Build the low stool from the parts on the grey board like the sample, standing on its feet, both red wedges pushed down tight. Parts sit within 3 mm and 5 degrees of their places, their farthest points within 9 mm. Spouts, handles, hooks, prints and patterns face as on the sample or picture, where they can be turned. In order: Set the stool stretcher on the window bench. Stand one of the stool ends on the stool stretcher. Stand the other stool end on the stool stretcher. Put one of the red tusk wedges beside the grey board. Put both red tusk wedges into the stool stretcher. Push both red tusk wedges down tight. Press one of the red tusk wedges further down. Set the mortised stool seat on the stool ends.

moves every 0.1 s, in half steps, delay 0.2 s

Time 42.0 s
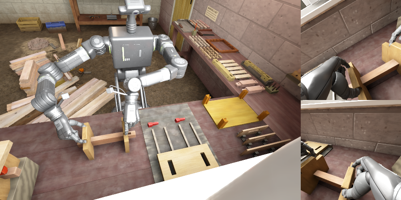C547 R435662334557581516525501403045t515505624i516584625m507545563r490543556l478542551e368638420 L484660346482598495477501597044t515493624i515414625m506455563r490457556l478459551e552616420

Rt499498500i500501500 Lt500502500i500499500
Rt499497500i500502500 Lt500503500i500498500
Rt499491500i499510500m500499504r500499504l501498502 Lt500507500i500492500m500501504r500501502l500501501
Rt499486498i499516499m500499507l500499503 Lt500512500i500488500m500502507r500502506l500502505
Rt499487498i498515499m500499507r500498507l501498505 Lm500502507
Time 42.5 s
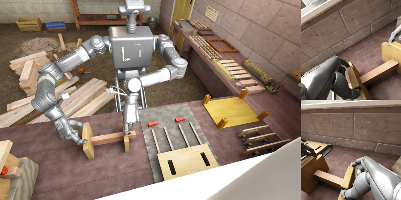C547 R435662334557581515525501403052t516500624i517590626m507544564r490542557l478541552e368638420 L484661346482598495477501597052t515498624i515408626m506455563r490458557l478459551e552616420

R502498502t500493499i499511497m500500506l500499504 Lm500500506
Rt500501501i499500500m499500504r500500503l500500502 Lm500499505r500500502l501500502
Rt500505502i500497501r500500502l500500502 Lr500500502
Rr500500502 Lm500500502r500500502l500500502
Rm500500501 Lr500500502l500500502
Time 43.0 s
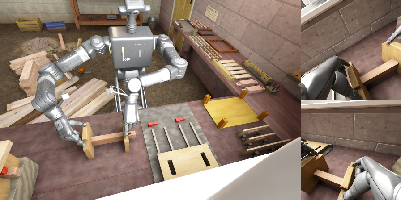C547 R435662334557581515525501403067t515490624i515602625m506543573r490541564l478540557e368638420 L484661346482598495477501597066t515508624i515399625m506456573r490459563l479461557e552616420

Rr500500502l501500501 Lr500500502
Rl501500501 Ll501500501
hold
R500496502l500500501 L503496504
R496482501 L507484503
R492466501500498500500t500503500i500499500 L515468508t500497500i500504500
R489446506498494502500t500508500i500493500 L532460519500498498500t500492500i500510500e526474508
R490436514497486507500t500511500i500491500 L550468532499496496500t500488500i500513500e545472515
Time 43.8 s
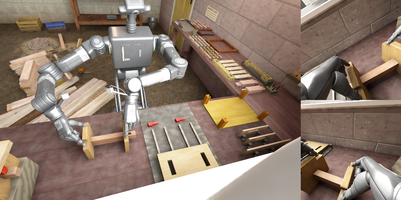C547 R435661334557581515525501403064t515493624i515601625m506543574r490541566l479539560e368638419 L485659346482598495477501597065t515508624i515399625m506456574r490459566l479461559e553615421

R500444524494476511500t500511500i500493499 L567502546501494496500t500489500i500512500
R514464534491468516500t500511500i500491499 L574538556503494495500t500489500i500513500
R523480539491464518500t500511500i500489500 L577562562505494493500t500488500i500512500
R523480539491462518500t500510500i500488500 L578564564503492491500t500489500i500511500
R521480541491462516500t500510500i500489500 L576564564503492491500t500490500i500505500e564522532
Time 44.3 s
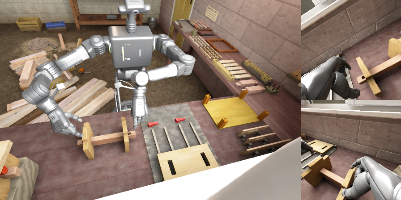C547 R434650339547586520541499409041t515509625i515586625m506543574r490541566l479539560e369634417 L498660356485599495473501596039t515492625i515419625m506456574r490459566l479461559e568614426

R521482543489462516500t500503500i500495500r500500499 L575562562503492493500t500500499i500503500e565520536
R522484545488462514500t501513498i501486498m500500497r500500497l500500498 L566564554503494495500t500491499i501512498m500500498r500500499l500500499
R524488545488464514500t500501500i500498500m501500500r500499500l500499500 L552562544503496495500t500498500i500501500m500500501r500500501l500500501
R524490545486464513500t500504499i500495499m500500501e503492495 L531554525t500494499i500505499m500500501r500501500l500500501
R522492545484462511500t499497501i499504501e502494498 L512542512502498498500t500501500i500495501r500500501
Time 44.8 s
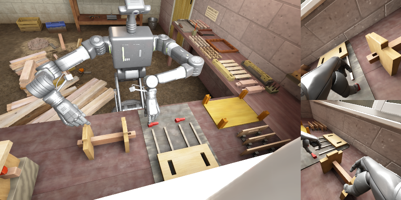C547 R438646349528593524568499427018t515523624i516569625m506543572r490541565l478539559e371632415 L515676370491599496468501595020t515479624i515432625m506457573r490459565l479461559e583620434

R520494545484462511500t500498500l501500500e500494500 L503522504
R520496545483462509500 L500508502
R522498547483464509500i500501500
R524498547483464509500
R522500547483464509500
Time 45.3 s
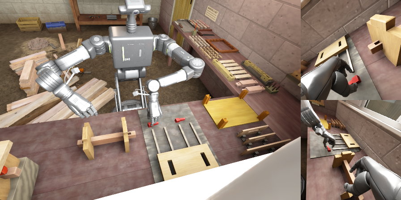C547 R443646359513598517587497451022t515521624i515572626m506543574r490540566l479539559e371631415 L518683372492600497467500594022t515479624i516428625m506457574r490460566l479461560e583623434

R522502545483462507500
R517510540483462505500
R516518536482462503500
R514526532482464499500
R511532531481464497500
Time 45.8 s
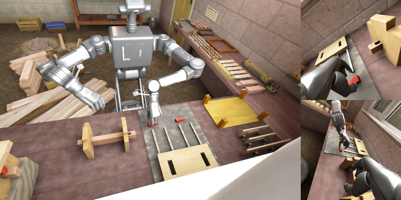C547 R447647368503600505598498481022t515520624i515573626m506543574r490540566l479539559e370633416 L518683372492600497467500594022t515479624i516428626m506457574r490459566l479461560e583623434

R509536527481464495500
R508538525481464493500
R508540523481464493500
R508540525481462493500
R508540523481462493500
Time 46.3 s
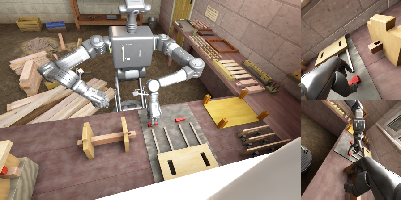C547 R449656374507599490599494511022t515520624i515573626m506543574r490540566l479539559e368637420 L518683372492600497467500594022t515479624i516428626m506457574r490459566l479461560e583623434

R508540523481464493500e491512516
R508540523481464493500
R506540523481464493500
R508542523483464493500
R508540523483464495500
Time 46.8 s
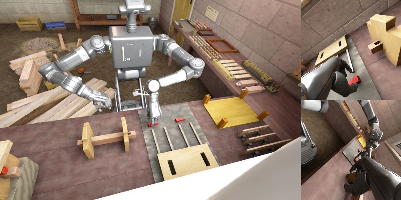C547 R451666378518596478590493542023t515520624i515573626m506543574r490540566l479539559e365641424 L518683372492600497467500594022t515479624i516428626m506457574r490459566l479461560e583623434

R508540523481464495500
R506542523481464493500
R505548519483466493500
R505552517485470494500
R504548511489482498500
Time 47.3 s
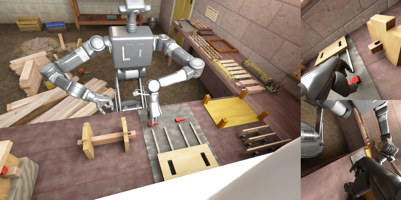C547 R453677383531591471574497568023t515520624i515573626m506543574r490540566l479539559e365645427 L518683372492600497467500594022t515479624i516428626m506457574r490459566l479461560e583623434

R503540506
R502522502
hold
R500498502
hold
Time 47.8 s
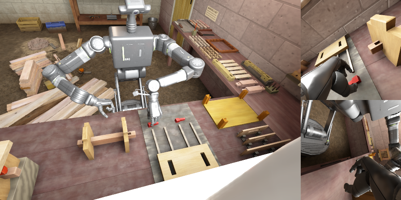C547 R454686385536588469566499575023t515520624i515573626m506543574r490540566l479539559e365648428 L518683372492600497467500594022t515479624i516428626m506457574r490459566l479461560e583623434

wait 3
R500498502
hold
hold
L500510502
L500522502
L500530502
L500528502t500498501i499503500
L500526502t500495501i499505500
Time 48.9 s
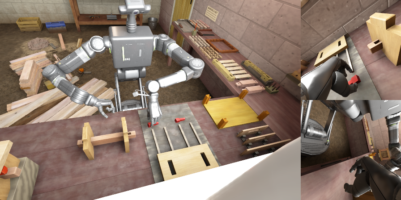C547 R454686385536588469566500575023t515520624i515573626m506543574r490540566l479539559e365648428 L518686372492600497467500594022t515479624i516428626m506457574r490459566l479461560e583625434

L500524502t500495500i500505500
Lt500494500i500506500
Lt500494500i500506500
L502498502t500495500i500506500
Lt500495500i501506500
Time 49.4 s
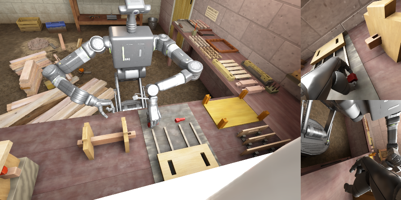C547 R454686385536588469566500575023t515520624i515573626m506543574r490540566l479539559e365648428 L518691372492600497467500594012t515473625i515434626m506457574r490459566l479461560e582628434

Lt500497499i501504499
Lt500492497i501508497m500500498r500500498l500500498
Lt501487496i502513496m500500497r500500497l501500497
Lt501486496i502513496m500500497r500500497
Lm500500497r500500497l501499497
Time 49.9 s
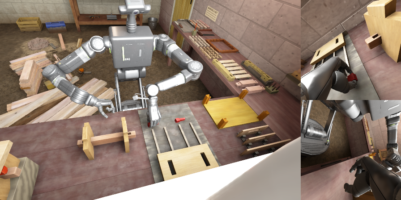C547 R454686385536588469566500575023t515520624i515573626m506543574r490540566l479539559e365648428 L518691372492600497467500594008t515470624i515438625m506456573r490459565l479461559e582628434

Lm500500497r500500497
Lm500500497r500500497l500500498
Lm500500497r500500497l500500498
hold
L500490502m500500497r500499497l500499498
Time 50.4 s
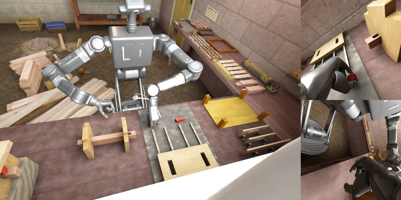C547 R454686385536588469566500575023t515520624i515573626m506543574r490540566l479539559e365648428 L518691372492600497467500594008t515470624i516438626m506456569r490460560l479460555e582628434

L497478505500504500500
L488468510500512500500t502487496m500500497l500499498e504478499
L474468517500524500500r500499498e504476499
L463472522500534500500e504478499
L458474525500538500500m500499498r499499499
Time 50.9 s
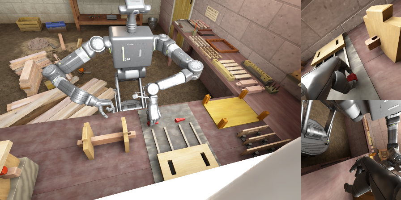C547 R454686385536588469566499575023t515520624i515573626m506543574r490540566l479539559e365648428 L516688373492600498471500596008t515470624i516438626m507456564r490459557l478459552e583625434

L456478528500540500500
L454482528500540500500
L452488528500540502500
L452492528500540502500
L452496528500540502500
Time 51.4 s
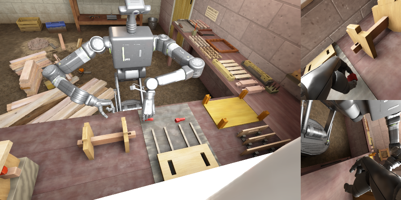C547 R454686385536588469566500575023t515520624i515573626m506543574r490540566l479539559e365648428 L506683378492600500503500600008t516470624i516438626m507455562r490458556l478459551e583622434

L452502528500540500500e488494492
L454510528500540500500e488494492
L456516528500540500500
L458522525500540500500
L460526525500540500500
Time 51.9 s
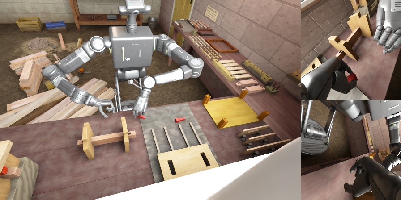C547 R454686385536588469566500575023t515520624i515573626m506543574r490540566l479539559e365648428 L494684385493600503536500593008t516470624i516438626m507455562r490458556l478459551e580622432

L463528522500536500500
L469528519500532502500
L478526514500522502500
L489526508500512500500
L497520507
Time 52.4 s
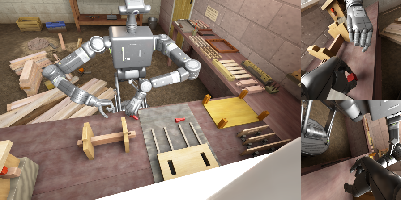C547 R454686385536588469566500575023t515520624i515573626m506543574r490540566l479539559e365648428 L485690390494600506562499579008t516470624i516438626m507455562r490458556l478459551e576625430

L501510504
hold
hold
Lt501490498i501510497r500499500
Lt500497499i500503499
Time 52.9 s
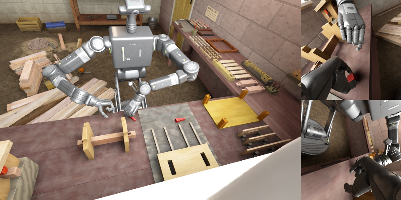C547 R454686385536588469566500575023t515520624i515573626m506543574r490540566l479539559e365648428 L484694390494600506564499576008t516470624i516438626m507455562r490458556l478459551e576627430

Lt500501500i500499500r500501500
Lt500501500i500499500r500501500
Lt500501500i500498500
Lt500502500i500498500
Lt500506500i500494500m500500502r500500501l500501501
Lt500508500i500492500m500501506r500502503l500501504
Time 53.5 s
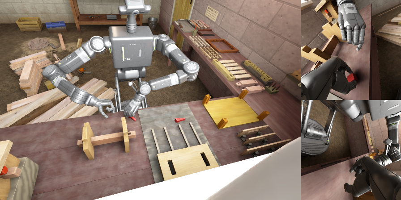C547 R454686385536588469566500575023t515520624i515573626m506543574r490540566l479539559e365648428 L484694390494600506564499577012t515472624i515435626m507455562r490458556l478459551e576627430

Lt500505500m500501508r500501506l500501503
Lm500501507r500501504l501501506
Lm500500506l501501504
Lr500500502l501501504
Lr500500502
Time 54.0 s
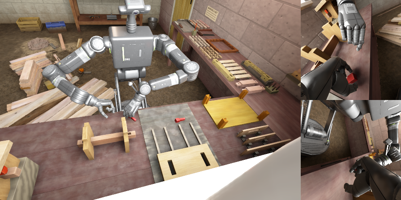C547 R454686385536588469566500575023t515520624i515573626m506543574r490540566l479539559e365648428 L484694390494600506564499577022t515479624i515427626m507457571r490460562l478460557e576627430

Lr500500502
Lr500500502
Lr500500502
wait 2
L502482502
R505498503 L506464501
R515496506 L526448500498492498500e520462509
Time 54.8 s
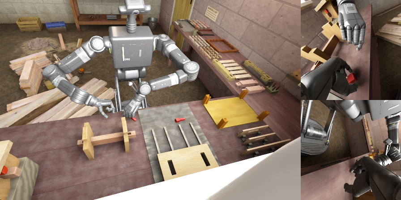C547 R454686385536588469566500575023t515520624i515573626m506543574r490540566l479539559e365648428 L484694390494600506564499577022t515479624i515427626m507456574r490460566l479461560e576627430

R532492511 L553450499497482494500e534460519
R555486515 L580460495494470491500e545468529
R577480521 L600476491494462489500e553480536
R595476524e553520453 L608484492492458489500e551486540
R602478527 L610486491494458487500e551486540
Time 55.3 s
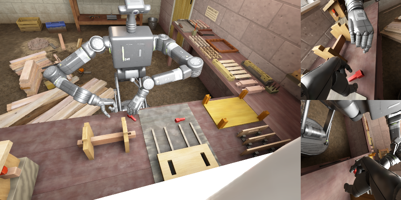C547 R461685386536588469566500575023t515520624i515573626m506543574r490540566l479539559e370651424 L495684389498600503553499585022t515479624i515427626m507456574r490460566l479461560e584619435

R595488524 L608486492494460487500e541484538
R577504521 L608488490496460487500
R545516515 L608486490498460486500
R517524507 L608486490497460484500
R502520502 L608486490499460484500e523484529
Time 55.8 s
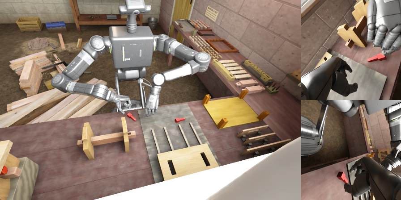C547 R482683392535588469566500575023t515520624i515573626m506543574r490540566l479539559e383656415 L521681387507600499521500598022t515479624i515427626m507456574r490460566l479461560e595616445

L606488488499460484500e520484525
R498500502 L606486488500458486500e518484523
L606490488502460486500e516490520
L600496489502462488500e513494518
L584508492502468488500
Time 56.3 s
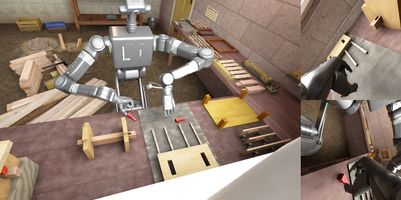C547 R483686392536588469566500575023t515520624i515573626m506543574r490540566l479539559e383657416 L548678384519598503487499599022t515479624i515427626m507456574r490460566l479461560e600613451

L554522495501480492500
L524530498
L502522502500498498500
hold
hold
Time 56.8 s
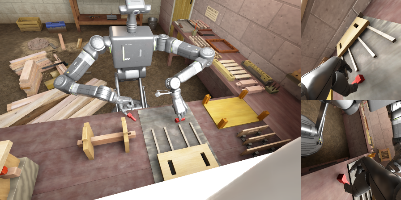C547 R483686392535588469566500575023t515520624i515573626m506543574r490540566l479539559e383657416 L563682382525597508469500595022t515479624i515427626m507456574r490460566l479461560e601615452

hold
hold
L500498500
hold
R498498500
hold
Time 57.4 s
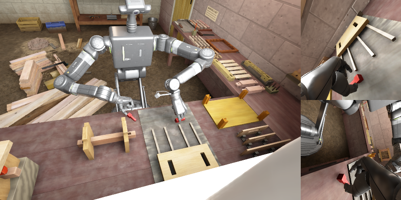C547 R483686392536588469566500575023t515520624i515573626m506543574r490540566l479539559e383657416 L562683382525596508469500595022t515479624i515427626m507456574r490460566l479461560e601615452

hold
hold
R500510500500498500500 L500510502
R500522498 L503520504
R502530498500498500500 L503530504
R502530498500498500500t500503500i500497500 L505528503t500497500i500504500
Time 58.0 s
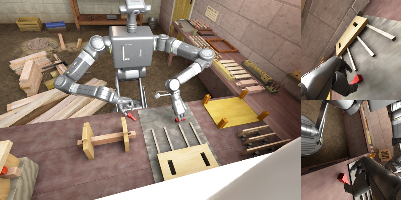C547 R483688392536588470565500576023t515520624i515573626m506543574r490540566l479539559e383658416 L563685382525596508469500595022t515479624i515427626m507456574r490460566l479461560e601616452

R504526499t500505500i500494500 L503528504t500495500i500506500
R504522499 L502522502t500495500i500506500
R502514500t500504500i500494500 L500514502t500496500i500506500
Rt500503500i500494500 Lt500496500i500506500
Rt500503500i500494500 Lt500496500i500506500
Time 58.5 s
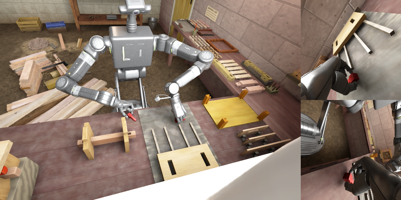C547 R483694391536588470565499576015t515525624i515567626m506543574r490540566l479539559e384660417 L563691383525596508469500595014t515474624i515434626m507456574r490460566l479461560e601620452

Rt500504500i500494500 Lt499496500i500507500
Rt500504500i501494500 L500498502t500497499i501505498
Rt500504499i501494498r500501500 Lt501490497i502511496m500500498r500499498l500499498
Rt501510497i502488495m500500497r500501498l500501498 Lt502483494i503516493m500500497r500500497l501500497
Rt502518495i503482493r500500497l500500497 Lt502480494i503517494m500500497r500500497l501500497
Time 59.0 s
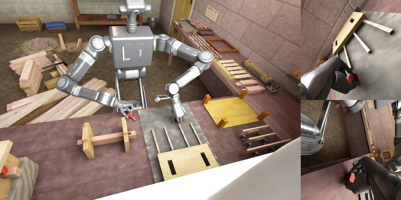C547 R483694391536588470565499576010t515528625i516561626m506543574r490540566l479539559e384660417 L563691383525596508469500595009t515472624i516439625m507456573r490460565l479461559e601620452

Rt502519494m500500497r500500497l501500497 Li503518494m500500497r500500497l501500497
Rt502520494m500500497r500500497l501500497 Lm500500497r500500497
Ri502482493m500500497r500500497 Li502518493m500500497r500500497l500500498
Rt502518494m500500497r500500497l500500498 Lm500500497r500500497l500500498
Rm500500497r500500497l500500498
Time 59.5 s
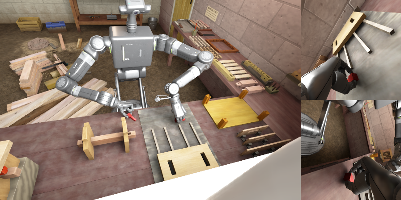C547 R483695391536588470565499576008t515529624i516560625m506544569r490540561l479539555e384660417 L563691383525596508469500595008t515470624i516439626m507456568r490460560l479461555e601620452

R500488502 L498490502m500500497r500499498l500499498
R500472502m500500497r500501497l500501498 L498474502e502482502
R494456501502504502500 L494456499499500504500m500500497l500499498e503476504
R484446501507510503500m500500497 L485444492496500513500m500499498r499499499l500499499e503474506
R471446499511518506500m500501498r499501499l500501499 L469444485493502521500
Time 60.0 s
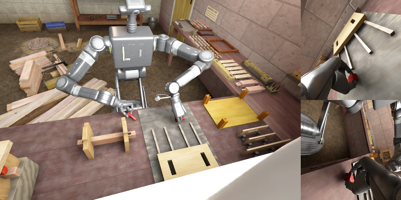C547 R483691391535589470565499576008t515529624i516560625m506544565r491541557l479540552e384659416 L563688383524597508469500595008t515471624i515439625m507456564r490459557l479460552e601617452

R459458497516526509500 L456456479491502532500
R452470494520532511500 L447466475490502538500r500499499l500499499
R448476495522534512500m500500499r500502499l500501500 L445472473491502540500
R449476497522534512500 L445472473489502540500
R451474496522534512500 L445474473489500540500
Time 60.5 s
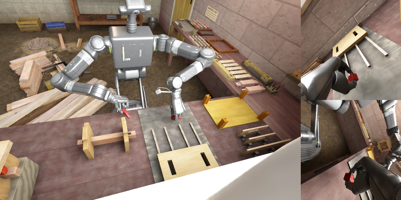C547 R473682390523594477580496560009t515529624i516560625m506545563r490542556l478541551e378653417 L552678377499600501470499596008t515471624i515439625m507455563r490458556l478458551e602616454

R448474495520534513500 L445474473489500542500e500512500
R448476495520534513500 L444474471489502542500e497512496
R448476493522534512500 L443474473489502542500e497516496
R450476492522534510500 L445476473491500540500e495522493
R450476490522534510500 L445476473491500540500e492524491
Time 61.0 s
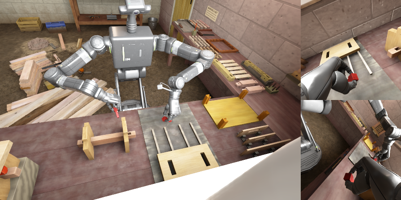C547 R460676389508599490594496534009t515529624i516560625m506545562r490543556l478542551e370646420 L537672369466594493472497596008t515471624i515439625m507455563r490458556l478458551e602619453

R451476486522534508500 L444476471489500540500e492526491
R452476480523534504500 L443476473489500542500
R453478473524534500500 L443476473489500542500
R454478467524534498500 L443476473491500542500
R457480465525532494500 L444478471491500540500
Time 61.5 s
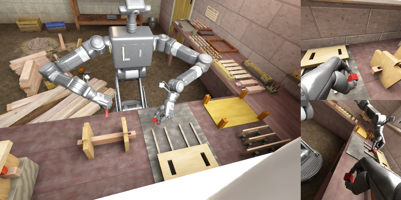C547 R448671385503600508600497505008t515529624i516560625m506545562r490543556l478542551e365640424 L522666362437576485473496596008t515471624i515439625m507455563r490458556l478458551e600626451

R459478460523532492500 L444478471491500540500
R459480460523534492500 L444478471491500542500
R459480460523534494500 L443478473491500542500e470546481
R459480462523534492500 L443478473491500542500e464550480
R461480462523532492500 L443484473490498538500e458556481
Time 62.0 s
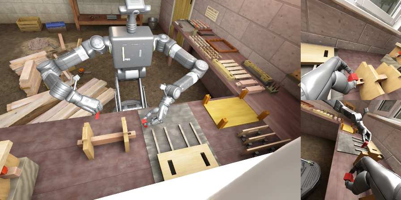C547 R438666376513596526597493477008t515529624i516560625m506545562r490543556l478542551e362638426 L507660354415549481475494597008t515471624i515439625m507455563r490458556l478458551e594636446

R461480460523534492500 L441496476492498534500
R461480460523534492500 L446510481494498523500
R459480462523534492500 L459520487
R459480462523532492500 L477516494499500504500
R461480462523532492500 L492510499
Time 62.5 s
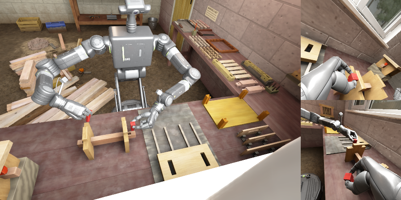C547 R429662367529588539586494449008t515529624i516560625m506545562r490543556l478542551e362637427 L493659348406527478476494597008t515471624i515439625m507455563r490458556l478458551e584649442

R465480459523534490500
R471484458520534488500
R476488455518534487500e503496493 Lt503481494i503517494r500499500
R484490454518534485500
R492492451515536483500
